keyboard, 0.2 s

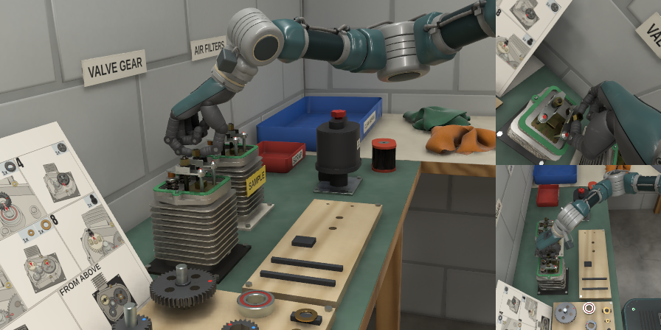R -96 247 911, 0 100 -1, -97 0 24, 5, tips 19 33 106, 18 60 107, 7 45 72, -10 41 64, -22 40 58. Base. Camera 1240, -1 28 96, 100 5 0

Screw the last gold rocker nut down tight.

> z2 thumb -6 -1 0 index 4 0 0
